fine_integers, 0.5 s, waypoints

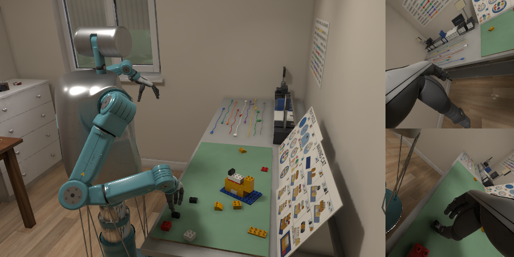R 199 -311 65, 1 1 -100, 72 69 1, 30, tips 15 25 124, 24 69 126, 6 69 125. L 349 446 277, 0 0 -100, -100 0 0, 96, tips 15 12 123, 21 -106 124, 4 -106 125. Base. Camera -121 -1202 781, 38 84 -39, 90 -43 -3
19948,-31060,6461,12362,28854,196,2955,1483,2450,12438,2401,6883,12572,585,6928,12482,34945,44607,27652,22198,-22214,16,9600,1513,1197,12310,2121,-10565,12425,411,-10618,12530,0,0,0

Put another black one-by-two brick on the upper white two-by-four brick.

19670,-31355,6053,12516,28800,40,2978,1494,2447,12434,2398,6889,12570,582,6934,12479,34961,44606,27637,22196,-22213,6,9600,1512,1197,12310,2121,-10564,12425,411,-10618,12530,-4,-1,-1
